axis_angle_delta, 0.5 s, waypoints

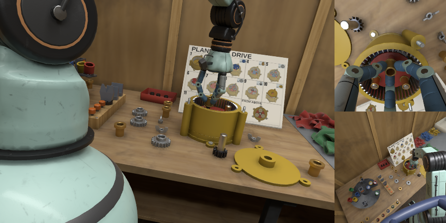R 391 -286 135, 0 1 -100, 88 47 0, 15, tips 0 -15 146, 14 8 147, -13 7 147. Base. Camera -334 -211 342, 93 7 -35, 12 -99 12

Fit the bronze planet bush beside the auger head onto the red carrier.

position: -0.1 0.0 -1.2; gripper: 0.0; thumb: 0.0 0.8 -0.3; index: -0.9 -0.7 -0.5; middle: 1.0 -0.5 -0.5
base: 0.0 0.0 0.0
